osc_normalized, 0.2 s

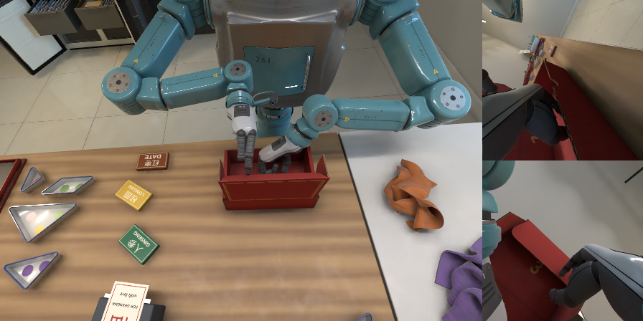R 530 -55 164, 70 8 -71, 70 8 71, 18, tips 15 24 124, 15 70 124, 7 43 74. L 475 4 17, 35 6 -93, -18 98 0, 8, tips 14 -31 123, 15 -64 124, 7 -43 73. Base. Camera 808 -10 633, -52 -11 -84, -10 99 -7

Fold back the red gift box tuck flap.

[0.085, 0.008, -0.034, 0.000, 0.000, 0.000, 0.67, 0.000, 0.000, 0.000, 0.001, -0.006, 0.006, 0.000, 0.000, 0.000, 0.000, 0.000, 0.000, 0.000, 0.000, 0.000, 0.74, 0.000, 0.000, 0.000, 0.000, 0.000, 0.000, 0.000, 0.000, 0.000, 0.000, 0.000, 0.000]
